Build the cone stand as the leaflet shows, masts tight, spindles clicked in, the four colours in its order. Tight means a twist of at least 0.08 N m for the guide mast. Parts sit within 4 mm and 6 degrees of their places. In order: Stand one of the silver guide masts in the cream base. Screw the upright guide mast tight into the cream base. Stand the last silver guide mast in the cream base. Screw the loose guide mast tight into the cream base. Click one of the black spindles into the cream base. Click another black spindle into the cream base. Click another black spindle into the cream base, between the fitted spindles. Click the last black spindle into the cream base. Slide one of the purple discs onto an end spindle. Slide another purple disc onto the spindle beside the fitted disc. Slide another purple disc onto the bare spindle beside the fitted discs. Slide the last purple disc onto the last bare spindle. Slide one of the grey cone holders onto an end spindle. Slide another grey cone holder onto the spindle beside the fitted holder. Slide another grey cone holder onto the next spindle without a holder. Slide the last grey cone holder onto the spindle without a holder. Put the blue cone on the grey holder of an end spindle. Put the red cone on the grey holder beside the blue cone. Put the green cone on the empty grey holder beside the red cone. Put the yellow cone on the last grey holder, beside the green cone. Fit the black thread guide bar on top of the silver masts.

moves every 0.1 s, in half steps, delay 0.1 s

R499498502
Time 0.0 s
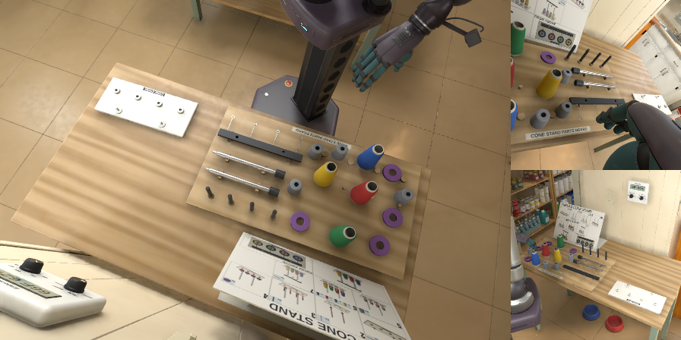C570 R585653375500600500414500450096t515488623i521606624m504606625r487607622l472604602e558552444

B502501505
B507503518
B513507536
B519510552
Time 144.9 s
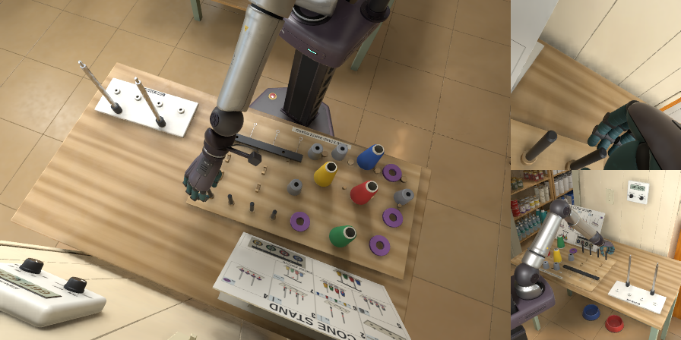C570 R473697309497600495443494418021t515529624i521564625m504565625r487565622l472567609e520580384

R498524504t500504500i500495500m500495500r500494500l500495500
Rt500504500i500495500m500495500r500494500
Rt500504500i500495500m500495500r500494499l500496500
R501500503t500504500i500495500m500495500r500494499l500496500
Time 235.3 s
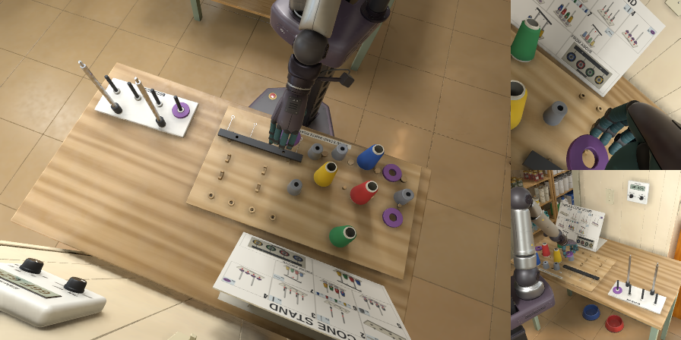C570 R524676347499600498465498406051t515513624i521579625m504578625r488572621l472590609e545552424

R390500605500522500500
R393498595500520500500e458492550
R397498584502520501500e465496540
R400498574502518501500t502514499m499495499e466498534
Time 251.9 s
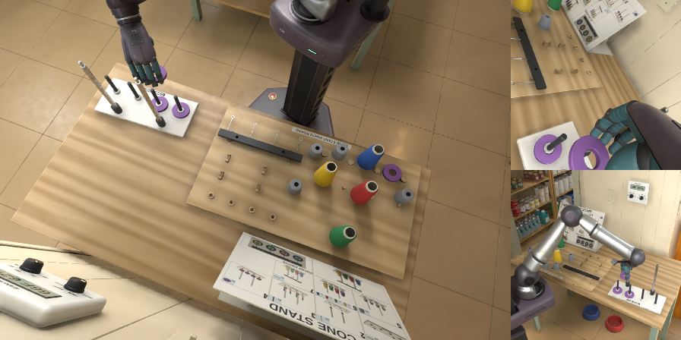C570 R428669390501600498532498405051t515513624i521579625m503579625r488572622l472574609e492577410

R373540526e400604517
R394552521
R424558516
R456554511
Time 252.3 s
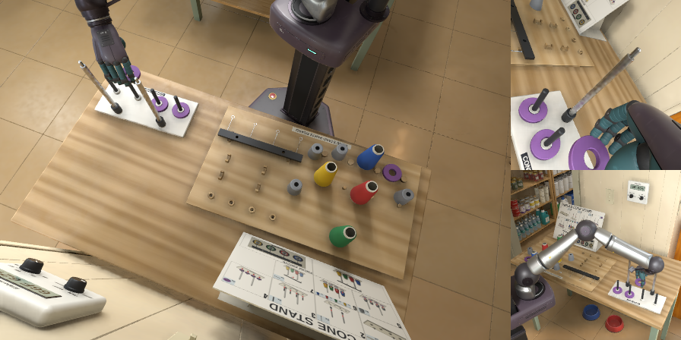C570 R409677393501600498532498405051t515513624i521579625m503579625r488572622l472574609e478593413

R479540505
hold
R500508500
hold
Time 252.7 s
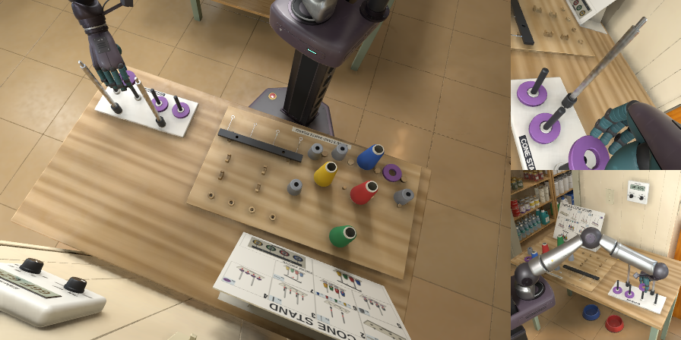C570 R406682393501600498532498405051t515513624i521579625m503579625r488572622l472574609e475597414

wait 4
R504498500
hold
hold
R504498500
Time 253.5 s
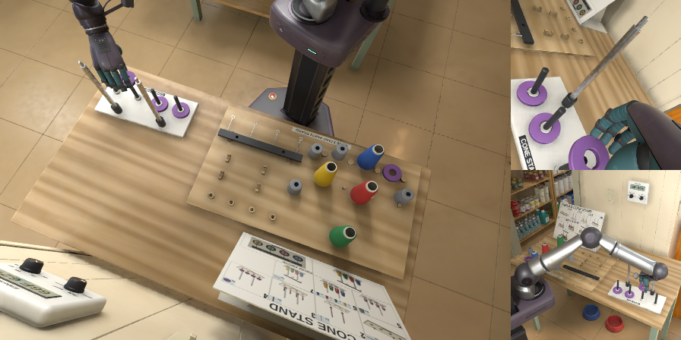C570 R407682393500600498532498405051t515513624i521579625m503579625r488572622l472574609e475597414

hold
R503498499500498500500
hold
R502500501
R502504501
R502510501
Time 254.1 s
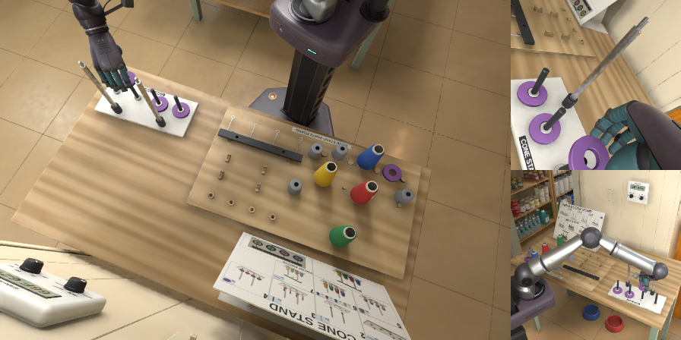C570 R407682393500600498533498406051t515513624i521579625m503579625r488572622l472574609e475597414

R503520499
R503530499
R503540499
R502548501
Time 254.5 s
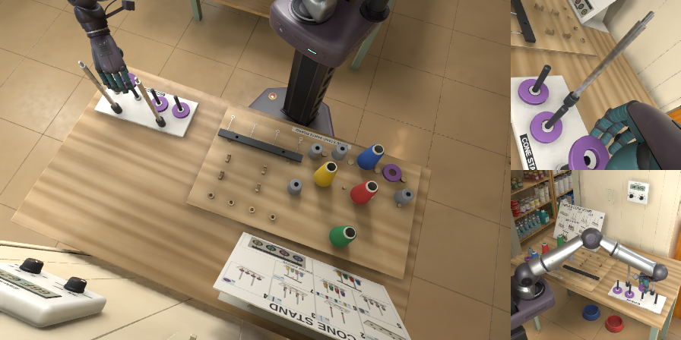C570 R407686393500600498533498406051t515513624i521579625m503579625r488572622l472574609e474599414

R502556501
R502562501
R502562501e488538493
R504558502
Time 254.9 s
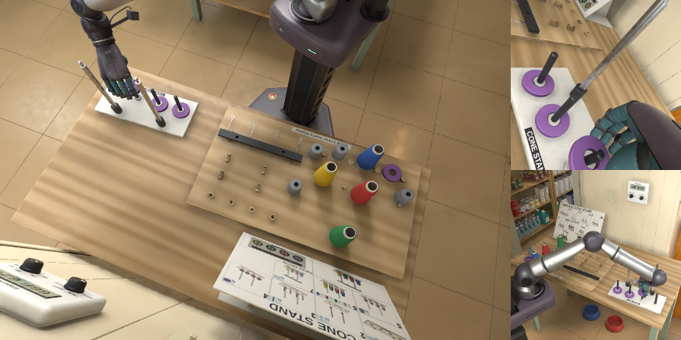C570 R407695393501600498533498406051t515513624i521579625m503579625r488572622l472574609e471604414

R504552502
R502544501i499490498m501494499
R502534501
R502526501t501512499i499493499m501496499
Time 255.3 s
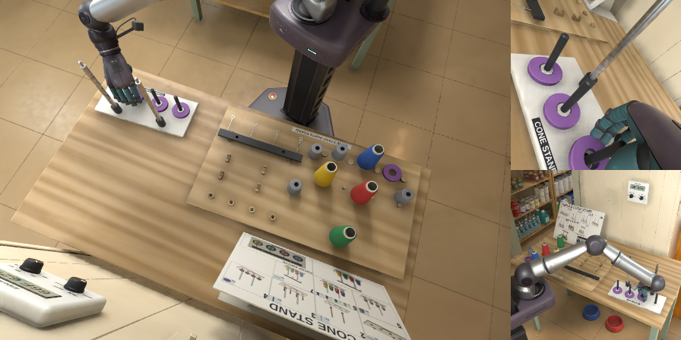C570 R407703393501600498533498406051t515513624i521578625m504578625r488572622l472574609e470609414

Rt500504500i500498500m500499500
R503506499502502501500t500499500i501501500m499501500r500501500l500501500
Rt500497500i501503500m499503500r500504500l500504500
Rt500495500i500505500m500505500r500506500l500506500
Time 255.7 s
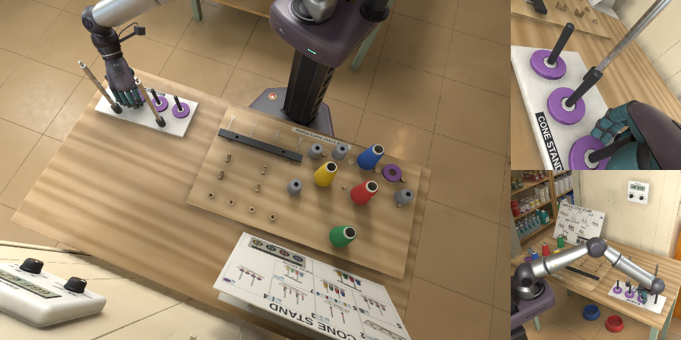C570 R407706393500600499533498405054t515511624i521580625m503580625r488573622l472575610e469610413

Rt500492500i500509500m500509500r500514500l500515499
Rt500495500i500507500m501507500r500513500
Rt500498500
hold
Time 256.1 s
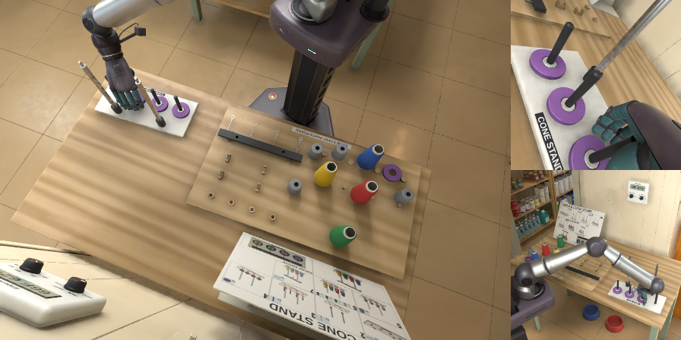C570 R407706393500600499532499405069t515505624i521588625m504588625r488586622l472589609e470610413

R502490501t500501500
R502478501
R504454500500498500500
R507426499500494500500l501499500
